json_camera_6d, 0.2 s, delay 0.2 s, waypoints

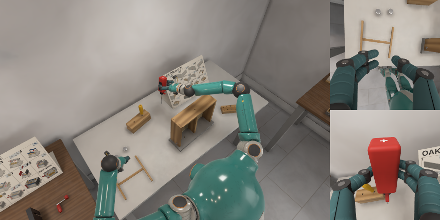R -16 -174 1447, -71 -25 66, 70 -38 60, 35, tips 0 -25 144, 12 27 146, -12 27 147. L -228 291 1120, 2 28 96, 74 -65 17, 25, tips 0 22 146, 12 -20 147, -12 -20 147. Base. Camera 1403, -2 -60 -80
{"right": {"position": [-0.016, -0.174, 1.447], "rotation": [-0.103, -0.892, -0.441, 0.701, -0.380, 0.604], "gripper": 0.035, "thumb": [0.000, -0.025, 0.144], "index": [0.012, 0.027, 0.146], "middle": [-0.012, 0.027, 0.147]}, "left": {"position": [-0.228, 0.291, 1.120], "rotation": [-0.669, -0.710, 0.221, 0.743, -0.648, 0.168], "gripper": 0.025, "thumb": [0.000, 0.022, 0.146], "index": [0.012, -0.020, 0.147], "middle": [-0.012, -0.020, 0.147]}, "base": [0.000, 0.000, 0.000]}

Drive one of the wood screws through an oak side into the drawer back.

{"right": {"position": [0.077, -0.202, 1.495], "rotation": [-0.032, -0.920, -0.390, 0.704, -0.298, 0.645], "gripper": 0.020, "thumb": [0.000, 0.016, 0.120], "index": [0.012, -0.010, 0.130], "middle": [-0.012, -0.010, 0.131]}, "left": {"position": [-0.228, 0.291, 1.120], "rotation": [-0.668, -0.710, 0.220, 0.743, -0.647, 0.168], "gripper": 0.026, "thumb": [0.000, 0.022, 0.146], "index": [0.012, -0.021, 0.147], "middle": [-0.012, -0.020, 0.147]}, "base": [0.000, 0.000, 0.000]}
